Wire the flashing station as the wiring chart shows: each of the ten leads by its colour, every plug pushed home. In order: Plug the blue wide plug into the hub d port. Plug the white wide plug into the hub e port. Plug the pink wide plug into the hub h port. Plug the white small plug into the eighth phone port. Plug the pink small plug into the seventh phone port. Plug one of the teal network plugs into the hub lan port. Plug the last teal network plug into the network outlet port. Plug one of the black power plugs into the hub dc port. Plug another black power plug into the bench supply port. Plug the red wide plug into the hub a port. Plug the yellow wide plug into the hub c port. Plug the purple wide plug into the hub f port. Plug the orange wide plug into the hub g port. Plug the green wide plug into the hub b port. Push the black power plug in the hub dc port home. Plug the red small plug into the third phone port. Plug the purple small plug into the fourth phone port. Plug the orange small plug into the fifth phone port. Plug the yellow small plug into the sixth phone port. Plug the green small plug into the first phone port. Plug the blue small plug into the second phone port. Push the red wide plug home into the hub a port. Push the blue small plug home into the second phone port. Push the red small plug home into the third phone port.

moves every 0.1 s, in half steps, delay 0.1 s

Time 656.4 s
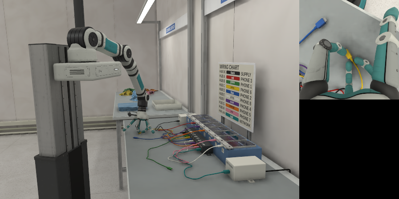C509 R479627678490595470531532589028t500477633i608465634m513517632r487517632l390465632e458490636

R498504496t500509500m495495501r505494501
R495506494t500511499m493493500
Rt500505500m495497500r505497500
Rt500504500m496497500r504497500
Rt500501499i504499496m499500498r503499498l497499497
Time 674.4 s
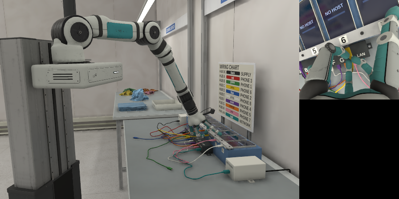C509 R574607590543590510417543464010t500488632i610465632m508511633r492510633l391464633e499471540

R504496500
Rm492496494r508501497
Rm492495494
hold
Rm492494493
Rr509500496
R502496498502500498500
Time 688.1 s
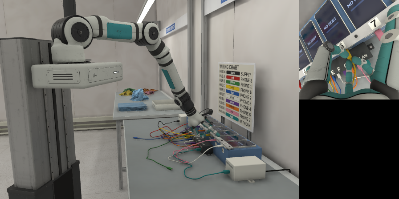C509 R576606590554584507417554489014t500486631i609465633m509512632r490512632l391464632e497472542

Ri495502504l505502504
Ri496501504l505501504
Ri496501503l504501503
R496500498i497501502l503501502
R496502498i500500499
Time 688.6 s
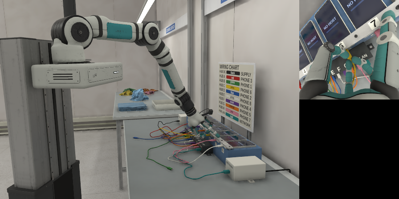C509 R576606590554584507417554489013t500486631i603466637m509512632r490512632l397466637e497472542

R502500498i499500500
R508496499
R512492499
R514490499
R516490498
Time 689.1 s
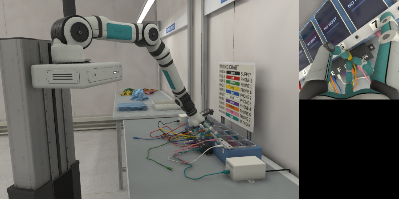C509 R577606590554584507417554488016t500486631i602467637m509514633r490515633l398467638e498473541

R518492500
R518496500
R516498498
hold
hold
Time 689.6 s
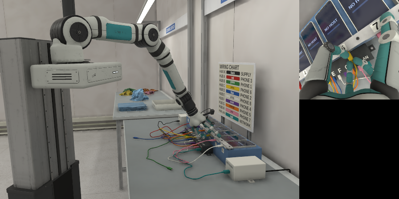C509 R578606590553584507416554488020t500486631i602467638m510517634r489518634l398467638e498474541

hold
R504496498m498493497
R494496497t500499500i501500499m499495497r502494497l498500499
R496496498t500494501i506498496m502500498r499499498l494498496
R498494498t500490501i508498494m504505499r497504499l491497493
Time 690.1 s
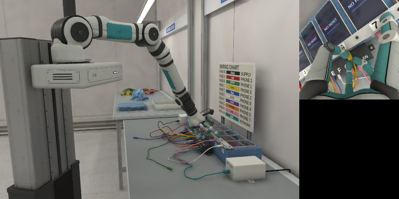C509 R577606590554584507417554489017t500486631i602467637m510514633r489515633l397467637e498473541

R500492496t500490501i508498494m505506500r496505499l491497493
R496492496i507498495r496505500
R494482497r498503500
R494472499
R488468497
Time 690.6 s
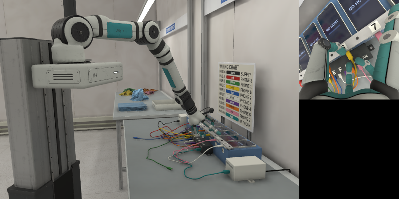C509 R577603590554584507417554489034t500475632i613463629m515520632r485520632l388464630e498470541

R479468494
R475466494
R473468495
R482480496
R492492497
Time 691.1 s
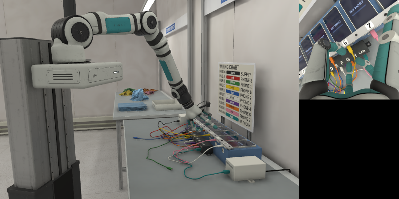C509 R572595589554584507417554488035t500475632i612464630m515520633r485521632l388464630e496460542

hold
hold
R480504482500504500500
R462510464500508502500t500503499i500500499m499498499r501498499l501500501
R445510447500520504500t500501500i501500499m499499500r500499500l500500499
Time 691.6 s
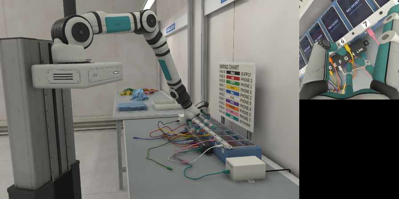C509 R569596587554584506416554490034t500475632i612464630m515520633r485520632l388464630e495459542

R431508434501532508500t500501500
R425508429501542510500t500503499i501500499m498497499r502498499l502501501
R425506427501548510500t500499500i503499497m499500500r500501500l498499498
R423506427501550512500t500502499i502499498m499498499r502498499l497499497
R423506427501550514500t500499501i504498496m500501501r500500501l498499498
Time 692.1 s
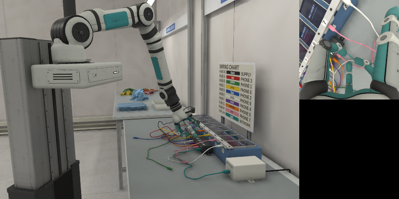C509 R548599566544589488415546526030t500477632i610465632m513518632r486519632l391464633e491450542

R422508425503550512500t500500501l496499496
R424506425505550512500i503499497l496499496
R424510425505548512500l496499496
R427516427507546509500
R433534432505538508500
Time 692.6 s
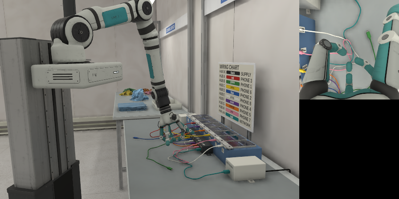C509 R529601548528593477430537561030t500477633i612464630m513519633r486519633l391465633e491446541

R444548443503526506500
R458550458502514504500
R469542471502506502500
R482524484
hold
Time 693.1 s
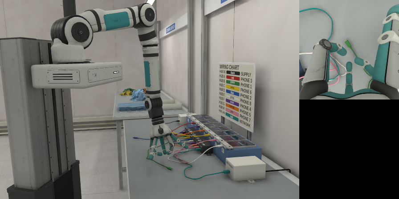C509 R517613536520595475441532574030t500477633i611464631m513519633r486519633l392465633e494452541

hold
R503514488
R506532479500498500500
R508538475500496500500
R508538477
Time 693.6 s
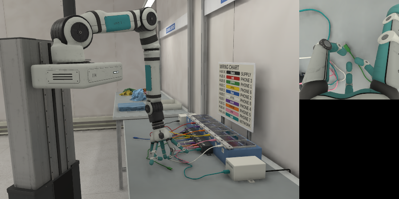C509 R518619533520595475440532573030t500477633i611464631m513519633r486519633l392465633e497459540

R504532483500498498500
R501524494
R500520496
R498518498
R498512498
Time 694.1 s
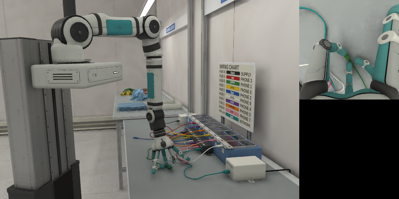C509 R520626531521594475439533572030t500477633i611464631m513519633r487518631l392465633e499465539

hold
Rr499503503
Rr499503504
Rt500502500m499499501r499502504
Rt500505500m497497501r502499503
R497504494t500508500m495494501r504496503
Rt500510500m493492500r506494502
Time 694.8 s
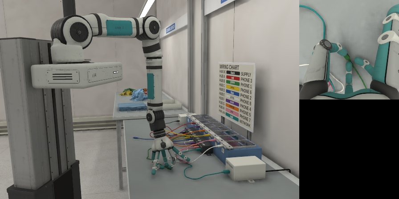C509 R519627531521595476439532572026t500479633i611464631m513517633r487516630l392465633e499466539

Rt500501499i501500499m499499499r500501502
Rt500503498i499500501m498497497r501500501l498499498
Rt500503498i496501504m498497497r500499501l501500501
R497504494i494502505l503501503
R497506494i494502505l504501503
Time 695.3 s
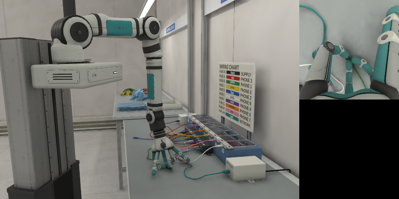C509 R519627531521595475439532572009t500488631i609464633m507510631r492510629l393465634e499466539

Ri495502504m499499500l504501503
Ri495502504l503501502
Rl504501503
Ri497501502
Rl504501503
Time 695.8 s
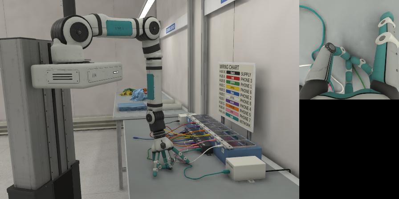C509 R519627531521595475439533572005t500489630i602467638m507509631r493508628l397466638e499467539

Rl501501501
Ri498501501
Ri497501502l498500499
hold
Ri497501502
Ri498500501
Ri499500500
hold
R498502496i499500500
R498496496i497501501
